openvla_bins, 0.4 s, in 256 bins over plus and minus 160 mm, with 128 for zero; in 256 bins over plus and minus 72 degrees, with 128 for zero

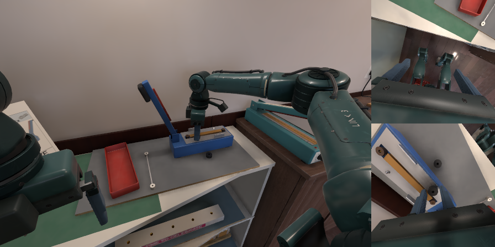R 45 43 626, -2 86 52, -14 51 -85, 32. L -183 158 223, 0 86 51, 87 -25 42, 110. Base. Camera 451, 0 -86 -50

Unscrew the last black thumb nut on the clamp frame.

128 128 128 128 129 128 43 128 128 128 128 128 128 255 128 128 128
